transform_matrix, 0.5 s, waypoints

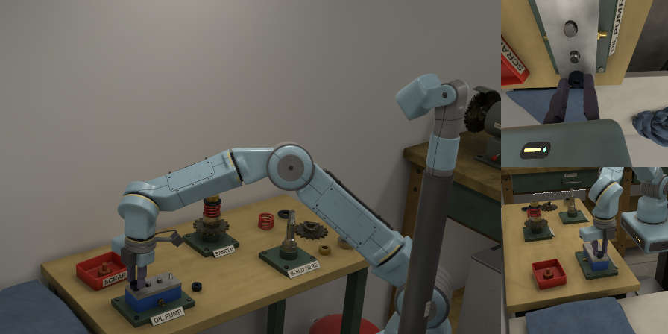R 480 463 85, 0 1 -100, -99 -17 0, 23. Base. Camera -824 1228 1029, 71 -58 -40, -61 -79 6
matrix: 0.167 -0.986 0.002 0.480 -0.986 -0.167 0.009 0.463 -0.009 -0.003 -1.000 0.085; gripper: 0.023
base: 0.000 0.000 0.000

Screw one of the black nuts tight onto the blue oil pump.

matrix: -0.790 -0.613 0.002 0.484 -0.613 0.790 0.011 0.475 -0.009 0.007 -1.000 0.085; gripper: 0.000
